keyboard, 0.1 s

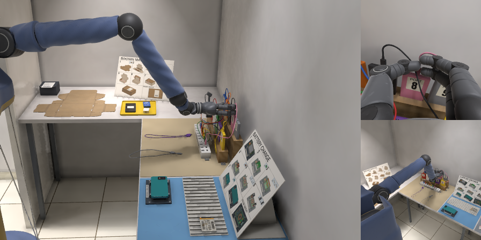R 307 759 1828, 99 3 14, 15 -16 -98, 0, tips 0 -12 159, 15 6 159, -15 10 161. Base. Camera 1012, 1 42 91, 100 -3 0

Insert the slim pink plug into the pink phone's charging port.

> f2
